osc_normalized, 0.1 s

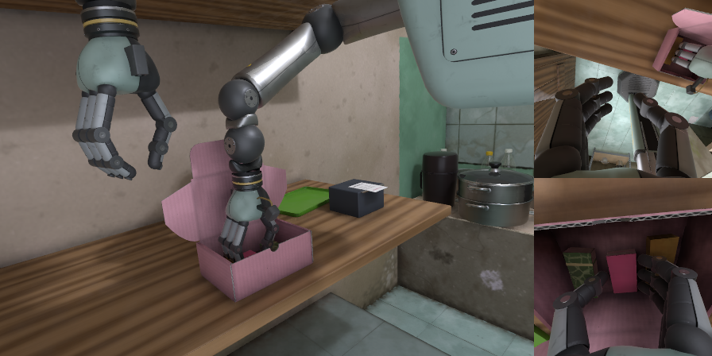R 473 -3 32, 5 -1 -100, 21 98 0, 43, tips 0 -31 145, 23 30 146, 0 30 147, -23 30 146. L 428 230 276, 0 0 -100, 0 -100 0, 30, tips 0 25 145, 23 -23 147, 0 -23 147, -23 -23 147. Base. Camera 31 426 332, 65 -73 -22, -76 -65 -9

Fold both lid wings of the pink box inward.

[-0.001, 0.001, 0.019, 0.000, 0.000, 0.000, 0.28, 0.000, 0.000, 0.000, 0.000, 0.000, 0.000, 0.000, 0.000, 0.000, 0.000, 0.000, 0.000, 0.000, 0.000, 0.000, 0.000, 0.000, 0.000, 0.52, 0.000, 0.000, 0.000, 0.000, 0.000, 0.000, 0.000, 0.000, 0.000, 0.000, 0.000, 0.000, 0.000, 0.000, 0.000]
